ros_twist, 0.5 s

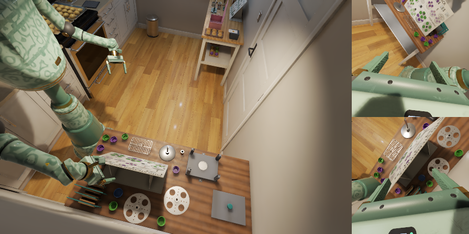R 441 -543 366, 33 30 -90, 57 -82 -6, 110. L 370 221 281, 18 -78 -60, -86 -42 29, 110. Base. Camera 698 -781 1164, 9 55 -83, 100 -5 7

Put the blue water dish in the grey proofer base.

right_twist: {linear: {x: -0.028, y: -0.048, z: 0.007}, angular: {x: -0.19, y: 0.08, z: 0.18}}
right_gripper: {position: 0.110}
left_twist: {linear: {x: 0.000, y: 0.000, z: 0.000}, angular: {x: 0.00, y: 0.00, z: 0.00}}
left_gripper: {position: 0.110}
cmd_vel: {linear: {x: 0.000, y: 0.000}, angular: {z: 0.000}}
